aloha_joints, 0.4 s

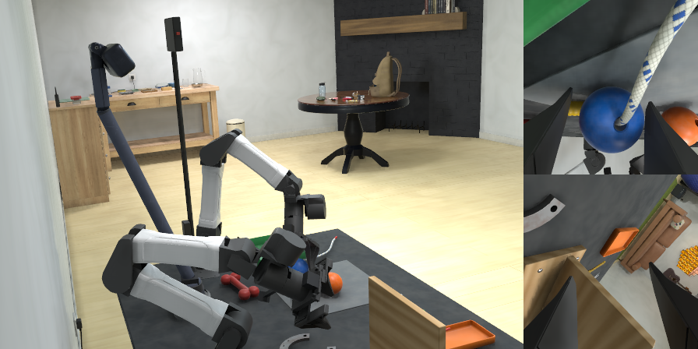R joints -19 -60 157 28 71 32, 282 -296 107, 85 4 -53, 33 73 59, 75. L joints 23 9 120 48 52 -102, 318 116 21, -20 -58 -79, 83 -52 17, 75. Camera -27 -1391 704, 16 96 -24, 98 -18 -6
[0.396, 0.153, 2.100, 0.840, 0.912, -1.775, 1.00, -0.335, -1.055, 2.733, 0.487, 1.247, 0.561, 1.00]

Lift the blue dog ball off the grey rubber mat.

[0.398, 0.154, 2.102, 0.829, 0.911, -1.762, 0.83, -0.335, -1.055, 2.733, 0.487, 1.247, 0.561, 1.00]
